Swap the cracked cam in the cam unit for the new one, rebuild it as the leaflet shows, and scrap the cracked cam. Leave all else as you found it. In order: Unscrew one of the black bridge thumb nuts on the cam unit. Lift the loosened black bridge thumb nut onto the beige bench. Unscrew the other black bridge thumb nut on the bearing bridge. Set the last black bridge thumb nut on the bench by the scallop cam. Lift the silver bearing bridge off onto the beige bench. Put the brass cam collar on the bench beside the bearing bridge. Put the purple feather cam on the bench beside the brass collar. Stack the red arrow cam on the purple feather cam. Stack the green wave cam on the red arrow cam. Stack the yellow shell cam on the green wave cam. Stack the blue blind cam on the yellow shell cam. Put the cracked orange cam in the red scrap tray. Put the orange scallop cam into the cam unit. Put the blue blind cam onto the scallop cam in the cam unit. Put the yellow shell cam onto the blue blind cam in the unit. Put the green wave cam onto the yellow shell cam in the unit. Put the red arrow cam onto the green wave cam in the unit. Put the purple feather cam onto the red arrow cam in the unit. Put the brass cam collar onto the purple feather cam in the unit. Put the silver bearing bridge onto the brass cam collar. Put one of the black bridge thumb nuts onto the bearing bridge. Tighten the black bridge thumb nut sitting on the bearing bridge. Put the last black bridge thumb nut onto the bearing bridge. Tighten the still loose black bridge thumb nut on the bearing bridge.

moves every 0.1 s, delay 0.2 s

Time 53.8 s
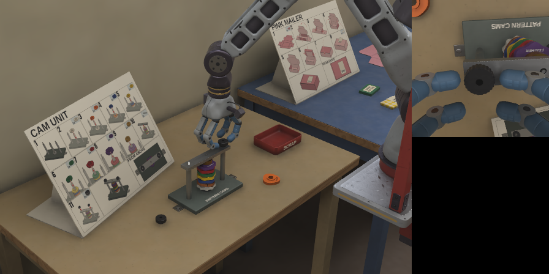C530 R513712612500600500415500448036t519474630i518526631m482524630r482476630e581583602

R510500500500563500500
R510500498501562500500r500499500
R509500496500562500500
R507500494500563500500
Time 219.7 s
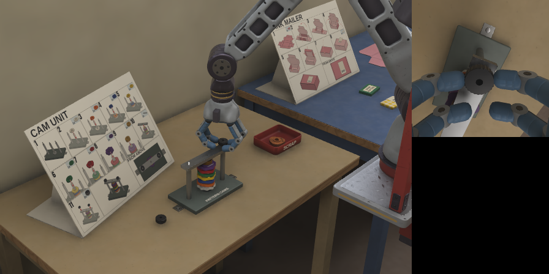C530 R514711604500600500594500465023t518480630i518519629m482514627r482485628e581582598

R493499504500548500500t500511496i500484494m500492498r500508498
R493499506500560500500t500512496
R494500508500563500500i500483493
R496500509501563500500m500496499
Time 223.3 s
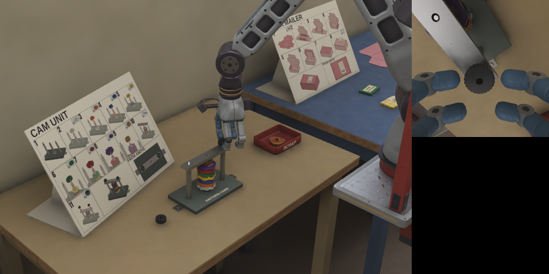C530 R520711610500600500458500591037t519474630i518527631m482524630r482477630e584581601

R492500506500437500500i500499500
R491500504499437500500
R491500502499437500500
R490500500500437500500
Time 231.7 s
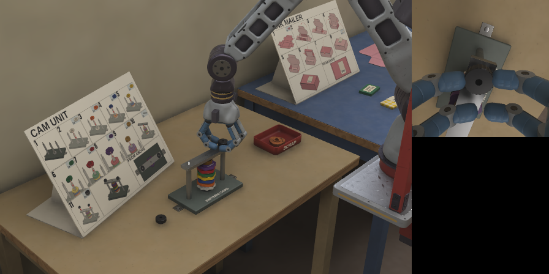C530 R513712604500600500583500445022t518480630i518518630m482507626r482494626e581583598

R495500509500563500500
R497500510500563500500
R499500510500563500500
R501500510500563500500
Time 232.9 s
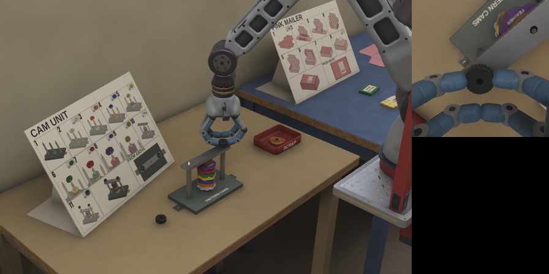C530 R517712612500600500403500524021t518481631i518518631m482506627r482494627e582582602

R508500495500562500500
R507500493500562499500
R505500491500563499500
R504500491500563500500
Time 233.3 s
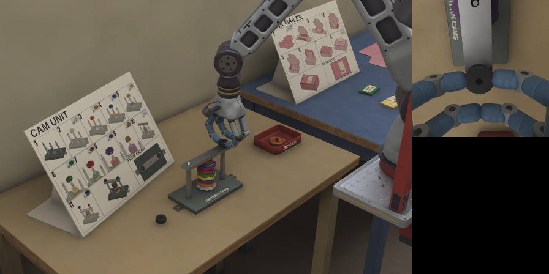C530 R519712610500600500457500590021t518481631i518518631m482506627r482494627e584581601

R501500490500563500500
R499500490500563500500
R497500491500563500500
R495501492500563500500
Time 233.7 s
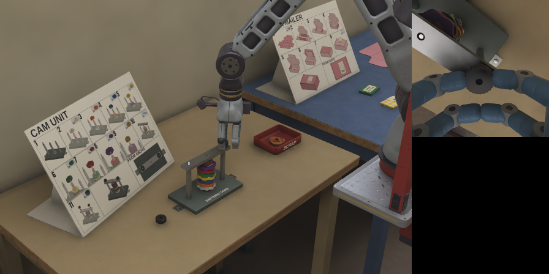C530 R520712607500600500534500594021t518481631i518518631m482506627r482494627e584580599

R493501493500563500500t500506498i500490496m500496498r500504498
R492500495500563500500t500501500i500499500m500499500r500501500
R495500498500537500500t500499500i500500501m500501500r500499500
R502501500500489500500i500500499
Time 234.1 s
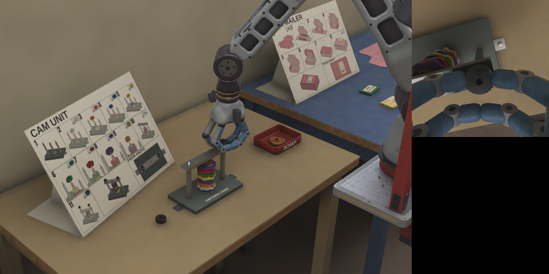C530 R517712604500600500597500524023t518480631i518519632m482507628r482494628e583581598

R507501503500452500500t500499499i500500499m500501499r500499499
R508501505500438500500i500501500m500501500r500499500
R506500507500437500500t500496499i500504499m500505500r500495500
R505500508500437500500t500493500i500508499m500514502r500486502
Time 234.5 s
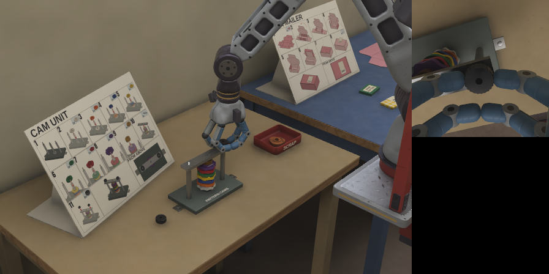C530 R519712605500600500572500570026t518478631i518520632m482508627r482492627e584581598

R503500510500437500500t501494500i500508499m500515503r500485503
R501500510500437500500t501498500i500504499m500512502r500488502
R498500510500437500500t501502500i500499500
R496500509500437500500m500503501r500497501
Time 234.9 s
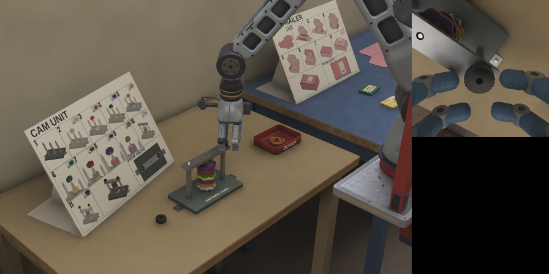C530 R520712608500600500491500600040t518472631i518528631m482522630r482478630e585580600

R495500508500437500500t500502500
R493500506500437500500
R491500505500437500500r500499500
R490500503500437500500
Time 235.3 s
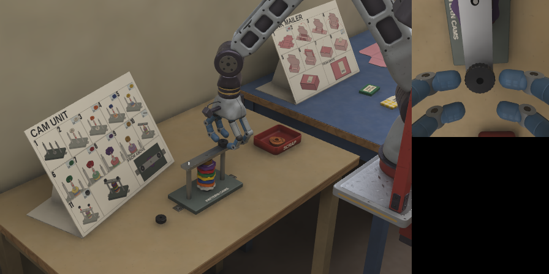C530 R518712612500600500416500555035t519475631i518525631m482524631r482476631e583581601

R491500500500437500500
R491500498500437500500
R491500496500437500500
R492500495500437500500
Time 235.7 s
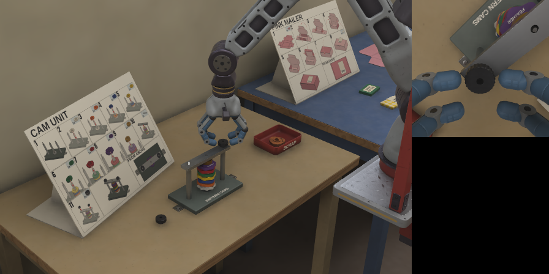C530 R514712612500600500405500469035t519475631i518525631m482525631r482475631e581583602

R493500493500438500500
R495500492500438500500
R497500491500437500500
R499500490500437500500
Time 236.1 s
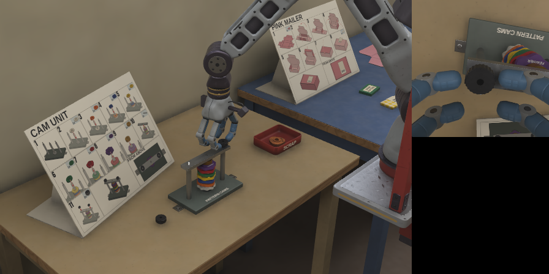C530 R511712610500600500465500406035t519475631i518525631m482525631r482475631e579584601

R501500490500437500500
R504500491500437500500
R506500493499437500500t500504500i500496500m500496500r500504500
R507500494499437500500t500507500i500493500m500493500r500507500
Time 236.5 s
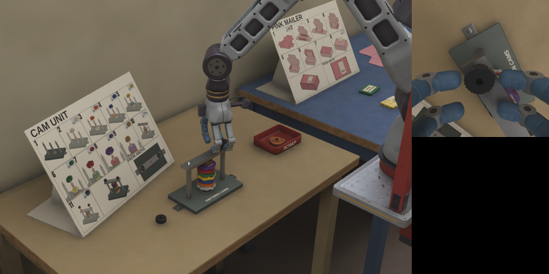C530 R512712605500600500561500421034t519475631i518525631m482525631r482475631e580584599

R506500496500451500500t500510500i500490500m500490500r500510500
R504500498500474500500t500510500i500490500m500495500r500510500
R501500499t500496500i500500499m500495500r500505500
Rt500497498i500497498m500499499r500501499
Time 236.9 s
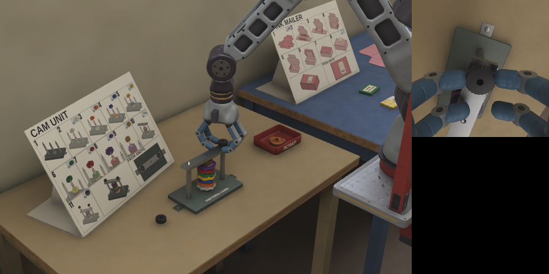C530 R514712604500600500594500465023t519481632i518520632m482516631r482484631e581583598

Rt500502497i500491495m500494497r500504497
Rt500508496i500485493m500489494r500510494
R499500501500504500500t500511494i500481489m500485491r500514491
R497500502500520500500t500511494i500481489m500488493r500512493
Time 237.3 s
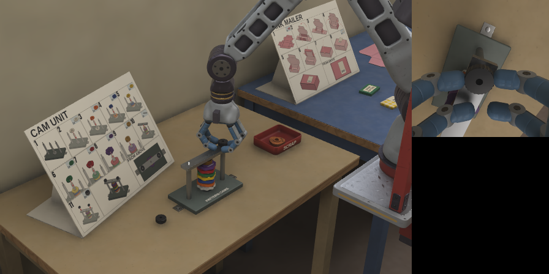C530 R514712604500600500594500465022t519480630i518518631m482508627r482492627e581583598

R495499503500539500500t500513494i500478489m500490496r500510496
R494499505500549500500m500490495
R494500506500551500500r500510495
R496500507501551500500t500513493m500489494r500510494
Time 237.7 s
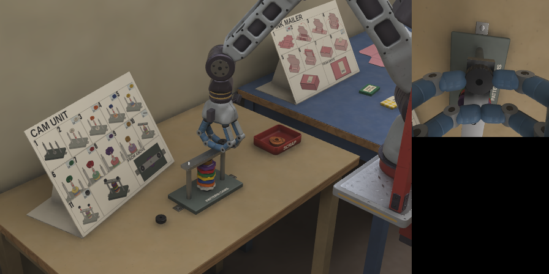C530 R512712605500600499569500428021t519481630i518518631m482506627r482494627e580583598

R497500508500551500500
R498500508500551500500
R500500509500551499500
R502500508500551500500
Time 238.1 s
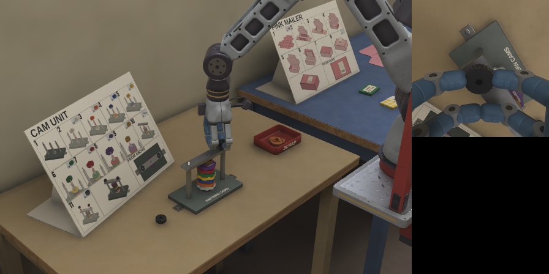C530 R511712608499600500503500400021t519481630i518518631m482506627r482494627e580584600

R503500508500551500500
R504500507500551500500
R506500507500551500500
R507500505500551500500
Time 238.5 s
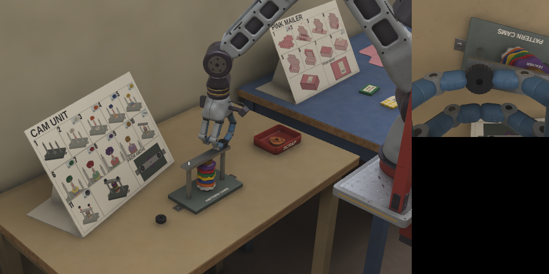C530 R512712611500600500429500430021t519481631i518518631m482506627r482494627e580584601

R508500504500551500500
R508500503500551500500
R509500501500551500500
R509500500500551499500
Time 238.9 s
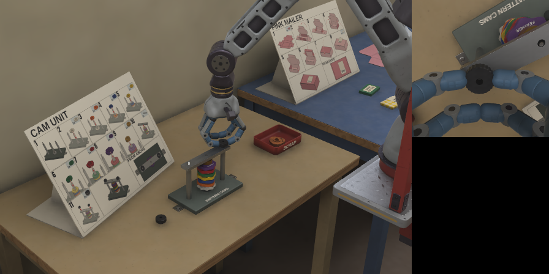C530 R515712612500600500400500495021t519481631i518518631m482506627r482494627e582583602

R508500498500551499500
R508500497500550500500
R507500495500550500500
R506500494500551500500
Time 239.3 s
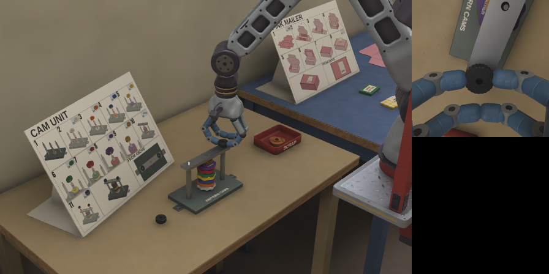C530 R518712612500600500422500562021t519481631i518518631m482506627r482494627e583582601

R505500493500552500500
R504500493500551500500
R503500492500551500500
R501500492500551500500
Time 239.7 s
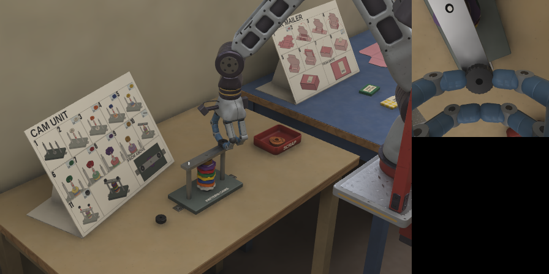C530 R520712609500600500474500597021t519481631i518518631m482506627r482494627e584581600

R499500492500549500500
R500500501500494500500
hold
hold
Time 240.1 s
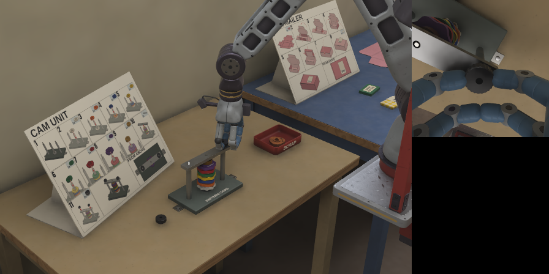C530 R520712607500600500519500598021t519481631i518518631m482506627r482494627e584580599

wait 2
Rt500511494i501482490m500491494r500509494
Rt500504498i500492497m500497498r500504498
Rt500499500i500499500m500500501r500500501
Ri500501500m500501500r500499500
Rt500499500m500501500
Rm500501499r500499499
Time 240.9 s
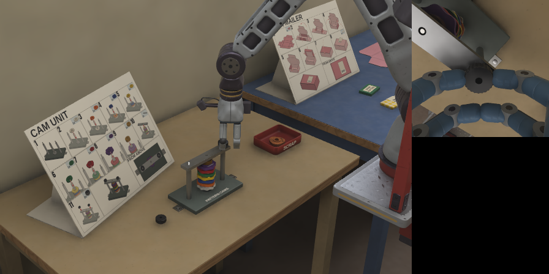C530 R520712608500600500505500600025t519479631i518519632m482507628r482493628e585580600

Rt500498500i500502500m500503500r500497500
Rt500494500i500505499m500508501r500491501
Rt499492500i500509499m500515502r500485502
Rt499495500m500515502r500485502
Rt499499500i500503500
Rt500502500i500499500m500506501
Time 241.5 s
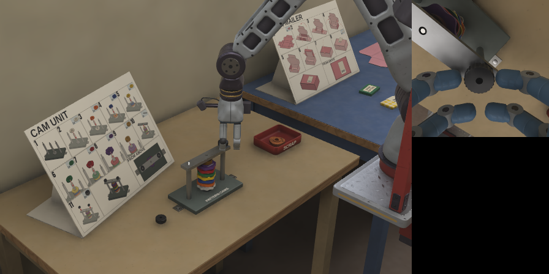C530 R520712608500600500505500600040t518472631i518527631m482520630r482480629e585580600

Rr500498501
Rr500499501
hold
R500499500
R500491500
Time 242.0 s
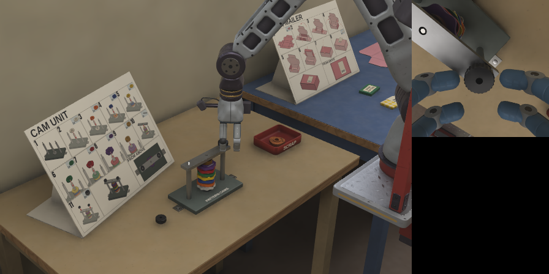C530 R520712608500600500505500600037t518473631i518526631m482525630r482474631e585580600

R499482499500499500500i500501500m500501500r500499500
R490480491500492500500
R479485480500483500500
R468491470500476500500m500501500r500499500
